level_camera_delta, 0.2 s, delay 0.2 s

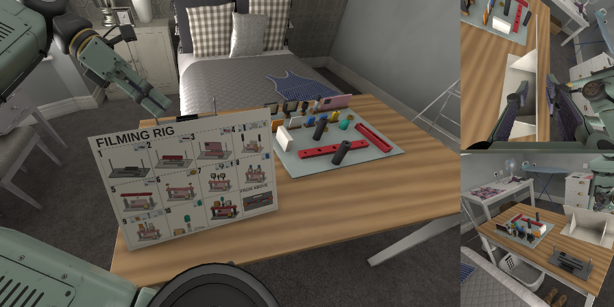R -157 227 372, 72 66 -19, 24 -50 -84, 32. Base. Head -12 46. Camera 531, 0 72 70, 100 0 0

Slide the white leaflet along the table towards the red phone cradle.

R525524494500500500500 B500500500
